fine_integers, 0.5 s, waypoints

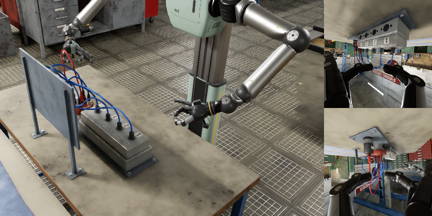R 536 -439 1036, 37 83 -41, -91 40 0, 26, tips 0 -23 129, 23 102 129, 0 21 131, -23 102 129. L 471 315 1045, 63 -67 -39, 73 68 -1, 21, tips 0 20 129, 23 -101 131, 0 -18 131, -23 -102 129. Base. Camera 1306 1122 1838, -58 -61 -54, -75 66 5
53616,-43883,103632,-11303,17332,7292,2630,0,-2272,12884,2303,10242,12899,0,2128,13053,-2303,10245,12901,47123,31458,104518,7960,18487,-5331,2086,0,2016,12868,2303,-10095,13071,0,-1841,13074,-2303,-10207,12927,0,0,0

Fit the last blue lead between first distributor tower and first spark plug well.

53642,-43888,103615,-11295,17331,7299,2658,0,-2340,12901,2303,10167,12980,0,2047,13059,-2303,10198,12952,46420,34532,104373,8128,18567,-5405,2110,0,2003,12875,2303,-10324,12847,0,-1916,13047,-2303,-10163,12969,-2,-3,-2
